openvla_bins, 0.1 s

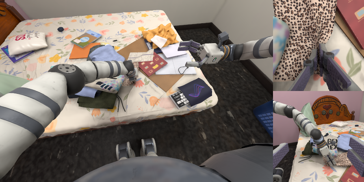R 206 -165 412, -100 0 8, 4 -83 55, 120. L -18 -101 696, 13 8 99, 99 -12 -11, 3. Camera 593, 0 -46 -89

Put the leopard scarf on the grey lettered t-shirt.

128 128 128 128 128 128 255 127 125 122 128 126 125 0
